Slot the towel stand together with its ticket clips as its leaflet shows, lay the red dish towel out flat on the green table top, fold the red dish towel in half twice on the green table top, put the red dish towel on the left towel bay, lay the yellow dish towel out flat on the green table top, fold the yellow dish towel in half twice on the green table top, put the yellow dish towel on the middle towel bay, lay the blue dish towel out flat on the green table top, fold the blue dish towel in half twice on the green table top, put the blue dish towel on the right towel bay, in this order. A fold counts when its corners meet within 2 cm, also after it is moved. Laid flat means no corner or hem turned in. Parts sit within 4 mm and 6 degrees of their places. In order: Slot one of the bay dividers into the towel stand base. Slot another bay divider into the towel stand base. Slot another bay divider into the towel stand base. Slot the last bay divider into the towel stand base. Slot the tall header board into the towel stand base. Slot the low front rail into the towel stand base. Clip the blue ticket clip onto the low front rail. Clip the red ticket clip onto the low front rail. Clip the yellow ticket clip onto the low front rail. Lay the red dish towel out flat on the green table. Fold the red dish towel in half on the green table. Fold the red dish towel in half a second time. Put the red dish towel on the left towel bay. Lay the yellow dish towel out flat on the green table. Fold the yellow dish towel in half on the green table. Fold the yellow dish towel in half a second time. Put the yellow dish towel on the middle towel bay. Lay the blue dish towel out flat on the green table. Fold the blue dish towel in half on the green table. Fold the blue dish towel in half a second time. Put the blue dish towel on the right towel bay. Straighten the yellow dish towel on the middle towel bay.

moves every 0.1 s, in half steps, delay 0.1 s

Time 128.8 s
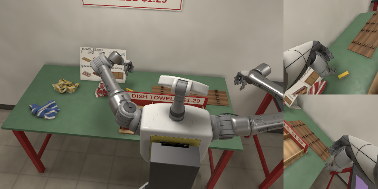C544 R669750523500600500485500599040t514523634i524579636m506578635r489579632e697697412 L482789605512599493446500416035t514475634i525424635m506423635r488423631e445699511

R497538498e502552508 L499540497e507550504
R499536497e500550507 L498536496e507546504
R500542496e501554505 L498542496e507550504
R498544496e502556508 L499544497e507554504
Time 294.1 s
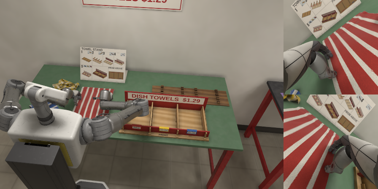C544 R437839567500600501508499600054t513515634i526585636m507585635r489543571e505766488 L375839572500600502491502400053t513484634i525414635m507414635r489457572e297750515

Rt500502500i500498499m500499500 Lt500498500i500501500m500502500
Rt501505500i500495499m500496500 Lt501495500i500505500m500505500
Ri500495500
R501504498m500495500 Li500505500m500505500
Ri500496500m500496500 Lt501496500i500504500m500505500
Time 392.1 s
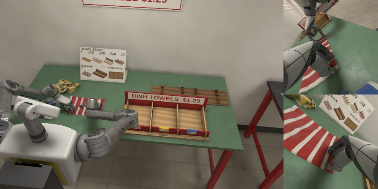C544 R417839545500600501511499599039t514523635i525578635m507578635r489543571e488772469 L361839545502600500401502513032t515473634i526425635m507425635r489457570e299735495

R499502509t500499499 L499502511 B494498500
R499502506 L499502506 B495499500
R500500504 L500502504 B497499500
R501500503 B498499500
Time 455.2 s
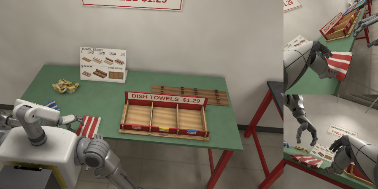C544 R428829466475545586506412548069t512509634i525594635m507594635r489594631e505806359 L392821490524596512427526437057t513483634i525410635m507409635r488406631e274766466

R491508499 L483504477512474479500
R493508500502498501500 L482506478512472479500
R493508500 L482506478514472480500e493566420
R493506500503500499500 L483506477514472480500
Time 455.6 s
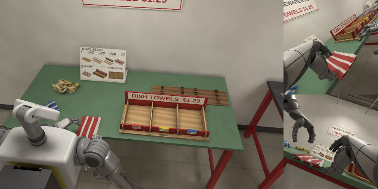C544 R426831467475544586505412546069t512508634i525594635m507594635r489594631e503808361 L388821487534590526446542427069t512492634i525407636m507407635r488406631e269782449

R491506499 L486508476514474480500
R488508500 L489512475515476481500
R486512501 L493518475520480481500
R485512503503498499500 L501528475523486483500e516544428
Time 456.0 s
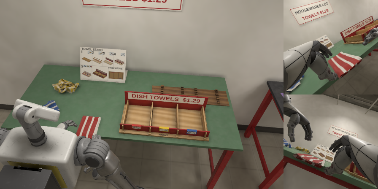C544 R425832467475543587505411545069t512508634i525594635m507594635r489594631e502809362 L385822483539583540466554423069t512492634i525407636m507407635r488406631e270794431

R482514503 L507538472529490486500e521538443
R479516504502500501500 L510542471531492486500e526536455
R477514503502500501500 L511544472531494486500e531534467
R477514503503500499500 L511544472532494488500e535532479
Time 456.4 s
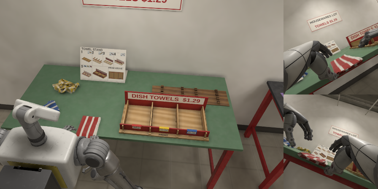C544 R420836468474541587505410544069t512508634i525594635m507594635r489594631e498812365 L385829478543566562483573434069t512492634i525407636m507407635r488406631e274803418

R479514504 L512542475530494487500
R482514503502498501500 L511538476528494488500
R486510501 L508528482521496491500
R490506501 L505518487514498496500
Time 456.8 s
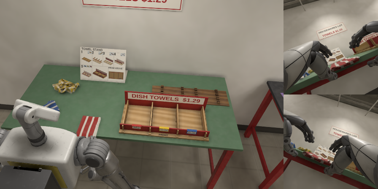C544 R416839469474540588505410542070t512508634i525594635m507594635r489594631e494815367 L388837474545546577493587452069t512492634i525407636m507407635r488406631e282809414

R496502500501500498500 L504510493507500500500
R498500499 L502502497503500499500
R499498497500500500500
hold
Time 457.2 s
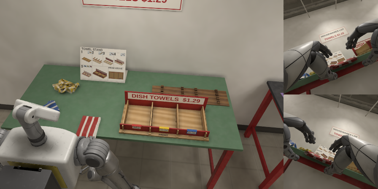C544 R414840469474539588504409542070t512508634i525594635m507594635r489594631e493815368 L389840472545539580495591459069t512492634i525407636m507407635r488406631e285811414

hold
R500500500
hold
L501500498
hold
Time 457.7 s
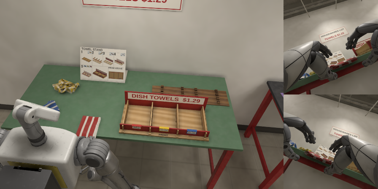C544 R414840469474540588505409542070t512508634i525594635m507594635r489594631e493815368 L389840472545539580495591458069t512492634i525407636m507407635r488406631e285811414

hold
R501500510 L503502511
R502504524 L505506524
R504508541 L508508542
R505508551 L510508552
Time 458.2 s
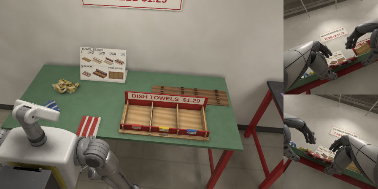C544 R414840472474539588505409542070t512508634i525594635m507594635r489594631e493816370 L389841475545539580495591458069t512492634i525407636m507407635r488406631e286812416

R505504551 L508506551
R506500542e491506527 L506500542
R503498534 L505496535
R504496530 L504496530
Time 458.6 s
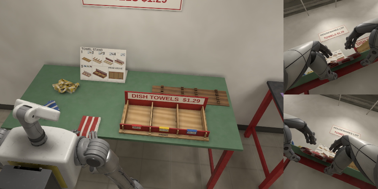C544 R415842483474539588505409542070t512508634i525594635m507594635r489594631e492817378 L391842486545539580495591458069t512492634i525407636m507407635r488406631e289812422

R503496523 L503498523
R503498515 L503498515
L500498507
R500498500
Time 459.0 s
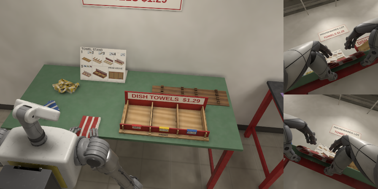C544 R416842488474539588505409542070t512508634i525594635m507594635r489594631e491818382 L392842491545539580495591458069t512492634i525407636m507407635r488406631e290811425

L499498497
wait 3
R501498498
hold
hold
R501500498
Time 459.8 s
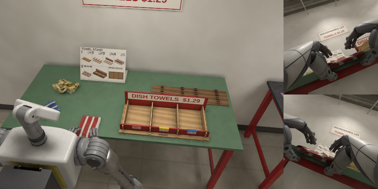C544 R416841489474540588505409542070t512508634i525594635m507594635r489594631e491818382 L391842491545539580495591458069t512492634i525407636m507407635r488406631e290811425

hold
R501498498
Rt501503500i500497500m500496500r500496500 Lt500497500i500502500m500503500r500503500
R498498496t501505500i500495500m500495500r500495500 L499496497497500501500t501496500i500504500m500505500r500505500
Rm500495500r500495500 L500496496m500505500r500505500
R498498496t501504500i500495500m500495500r500495500 L499496495500500500500t501496500i500504500m500505500r500505500
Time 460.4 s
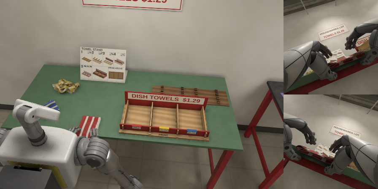C544 R416841489474540588505409542065t512511634i525591635m507591635r489591631e491818382 L391842491545540580495590457065t512490634i525408636m507409635r488408631e290811425

R500496496t501504500i500495500m500495500r500495500 Lt501496500i500504500m500505500r500505500
R500496496t501504500i500495500m500495500r500495500 L499496497i500505500m500505500r500505500
Rt501504500i500495500m500495500r500495500 L500496496t501496500i500505500m500505500r500505500
R499496497t501504500i500495500m500495500r500495500 Lt501496500i500505500m500505500r500505500
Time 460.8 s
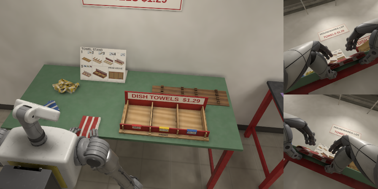C544 R416841488474540588505409542052t513516634i525585635m506584636r489584631e491818381 L391841491545540580495590457054t513485634i525414636m507416635r488415631e290811424

R499496495t501504500i500495500m500495500r500495500 L500498496t501496500i500506500m500505500r500505500
Rt501504500i500495500m500495500r500495500 L500496496t501496500i500506500m500505500r500505500
R500498496t501504500i500495500m500495500r500495500 L500496496t501496500i500506500m500505500r500505500
R500496496t501504500i500495500m500495500r500495500 L499496497t501496500i500506500m500505500r500505500
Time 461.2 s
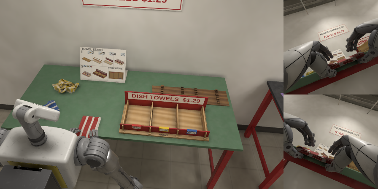C544 R416841487474540588505409542042t514521634i525578635m506578635r489578631e491817381 L391841490545540580495590457042t514480634i525421636m506422635r489421631e289811424

Rt501504500i500495500m500495500r500495500 L499496497t501496500i500506500m500505500r500505500
R499496497t501504500i500495500m500495500r500495500 L500496496t501496500i500506500m500505500r500505500
R500498496t501504500i500495500m500495500r500495500 Lt501496500i500506500m500505500r500505500
R500498496t501504500i500495500m500495500r500495500 L500498496t501495500i500506500m500505500r500505500
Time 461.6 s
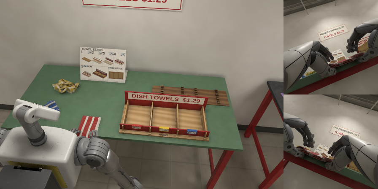C544 R416840487474540588505409542031t514525634i525572636m506572636r489572631e492817381 L391840490545540580495590457031t514476634i525429636m506428635r489428631e289811424

R499496495t501504500i500495500m500495500r500495500 L499496495t501495500i500506500m500505500r500505500
Rt501504500i500495500m500495500r500495500 Lt501495500i500506500m500505500r500505500
Rt501504501i500495500m500494500r500495500 L500498496t501495500i500507500m500505500r500505500
R500498496t501504501i500494500m500494500r500495500 L500498496t501495500i500507499m500505500r500505500
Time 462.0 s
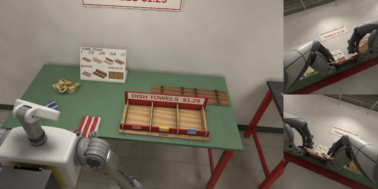C544 R416840486474540588505409542020t515530634i525566636m506566636r489566631e492817380 L391840489545540580495590457018t515470634i525436636m506434635r489434631e289811423

R500496496t501504500i500494500m500494500r500495500 Lt501495500i500507499m500505500r500505500
R500496496t501506500i500494500m500494500r500495500 L499496497t501495500i500506500m500505500r500505500
Rt501506500i500494500m500494500r500495500 Lt501496500i500505500m500505500r500505500
R499498497t501505500i500494500m500494500r500495500 L499498497t501496500i500505499m500505500r500505500
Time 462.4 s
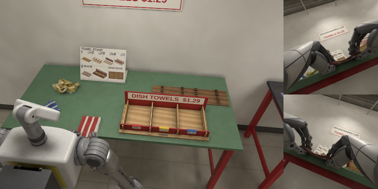C544 R416840486474540588505409542007t516536635i525559636m506558636r489560631e492817380 L391840489545540580495590457006t516464634i525443636m506440636r489440632e289811423

Rt501506500i500494499m500494499r500495500 Lt501495500i500505499m500506500r500506500
Rt501507500i500493499m500494499r500495500 Lt501494500m500506499r500506500
Rt501505499i500496499m500497499r500495500 Lt501493500m500506499
Rt501511497i498493498m500494498 Lt501491498i498505499m500504498
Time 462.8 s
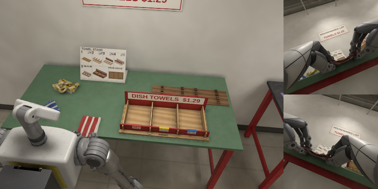C544 R416839486474539588505409542003t516537636i526556636m507556637r489554632e492817379 L391840488545540580495590457003t516464635i526445636m507444637r489447632e289811423

Rt502517494i497490496m499492496 Lt502485495i497508497m499506497
Rt503522493i497488495m499491496 Lt502480493i497512495m499508496
Rt503521493 Lt502480493
Rt503521494 Lt502479493
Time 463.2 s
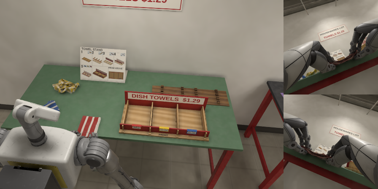C544 R416839486474539588505409542002t516537636i526555636m507556637r489553632e492817379 L391840488545540580495590457002t516464635i526447635m507444637r489448632e289811423

Rt503521494 Lt502479493
Rt503521494 Lt503479493
R498498499t503521493 L499496497t503479493
R500492500t502521493 L501492498t503479493
R500482500497500501500t502521493 L500482500497500501500t503479494
R500468504495500501500t502520493 L500468504t503479494
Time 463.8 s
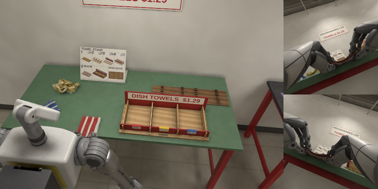C544 R416839486474539588505409542002t516537636i527555636m507556638r489553632e492817379 L391839488545540580495590457001t516464635i526448635m507445637r489448632e288811423

R502456508493500500500t502520493 L500456507495500501500t503479494i496508497
R501446514490500501500t502520493 L502446513490500501500t503479494
R502440520486502504500t502520493e472510472 L502440520486500501500t503479493e486488508
R504436525482502503500t502520493 L503436527480500502500t502480493i497510496m499508496e489490512
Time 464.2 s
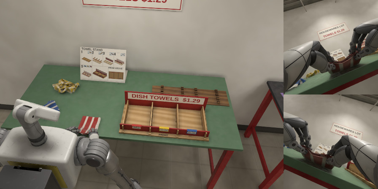C544 R416829489473546585505413549002t516537636i527555636m507555638r489552632e492817376 L391829491544546577494587451001t516463636i525447635m507445637r489448632e286809423

R505436528478500501500t502521493 L504436530478500501500t502480494e493492512
R505434531480500502500t502521494e405524473 L504436530480500502500t502480494e500494516
R507434532482502503500t502521494e451516518 L503438532480498502500t502480494e504494525
R507438536481502505500t502521494e518504573 L504440537480498502500t502480494e509492537
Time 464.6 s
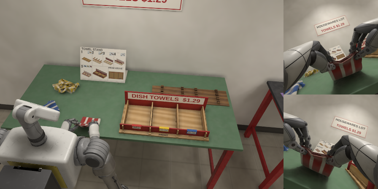C544 R417816495472558577507421561002t516537636i527555636m507555637r489552632e476821369 L392816497544558569493578438001t516463636i525446636m506446637r489448632e284807426

R506444542477500503500t502521493e549494604 L508442542480500502500t502480494e511486550
R507446543477500500500t502521493e547488615 L509442544480500502500t502480494e514480561
R504444541478502501500t502521493e536484615 L506442542480500502500t502480494e514474568
R504442541478502501500t502521493 L505442540479498504500t502480494e516470573
